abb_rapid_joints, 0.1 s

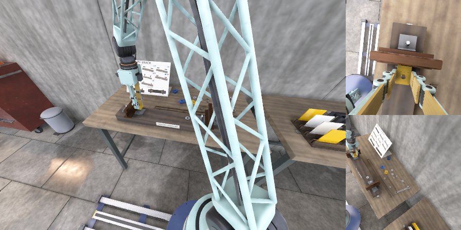R joints -15 28 102 0 50 136, 734 188 139, 0 0 -100, 86 -51 0, 39. Torso joints 10. Base. Head -20 42. Camera 59 182 597, 70 -25 -66, -34 -94 0
MoveAbsJ [-14.9,27.5,102.4,0.2,50.2,135.6], vmax, fine, tool0;
g_MoveTo 39.4;
Set_torso [10.5];
Set_base [0.0,0.0,0.0];
Set_head [-19.7,41.7];

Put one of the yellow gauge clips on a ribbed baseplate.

MoveAbsJ [-14.9,28.4,103.3,0.2,48.4,135.5], vmax, fine, tool0;
g_MoveTo 1.0;
Set_base [-0.1,-0.2,0.0];
